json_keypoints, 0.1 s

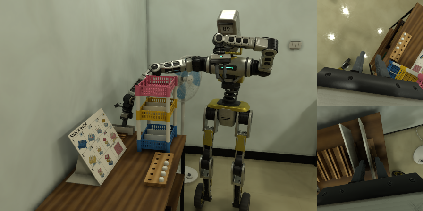R 390 -637 52, 4 -20 -98, -98 -19 0, 27. L 463 36 483, 33 20 -92, 50 -87 -1, 30. Base. Camera 2118 377 867, -87 -38 -32, -40 92 -1
{"right": {"points": [385.3, -612.7, 169.2, 413.2, -632.2, 51.7, 366.7, -641.3, 51.7]}, "left": {"points": [422.6, 11.6, 593.8, 474.9, 14.4, 483.0, 450.2, 57.4, 483.5]}, "base": [0.0, 0.0, 0.000]}

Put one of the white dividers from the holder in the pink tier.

{"right": {"points": [385.3, -612.7, 169.5, 400.1, -634.8, 52.0, 380.0, -638.8, 52.1]}}
